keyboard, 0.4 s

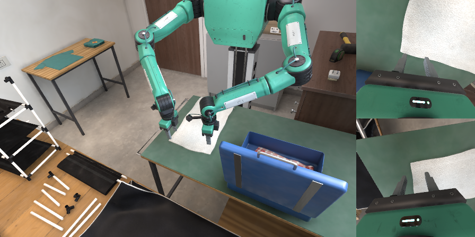R -123 794 811, 4 100 5, 48 -6 88, 50. L 69 789 749, 3 100 6, 29 -6 95, 47. Base. Camera 1610, -7 65 76, 99 11 0

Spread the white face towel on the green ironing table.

L> a14 f15 s28 i1 e6
